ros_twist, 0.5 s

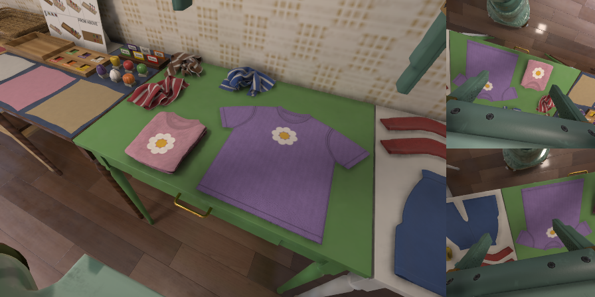R 426 -142 1181, 0 0 -100, 0 100 0, 110. L 356 206 1255, 0 0 -100, 0 100 0, 110. Base. Head 22 50. Camera 164 29 1305, 60 24 -77, 37 -93 0

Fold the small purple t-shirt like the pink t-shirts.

right_twist: {linear: {x: 0.000, y: 0.000, z: 0.000}, angular: {x: 0.00, y: 0.00, z: 0.00}}
right_gripper: {position: 0.110}
left_twist: {linear: {x: 0.000, y: 0.000, z: 0.000}, angular: {x: 0.00, y: 0.00, z: 0.00}}
left_gripper: {position: 0.110}
cmd_vel: {linear: {x: 0.079, y: 0.074}, angular: {z: -0.077}}
head: {pan: 0.00, tilt: 0.00}
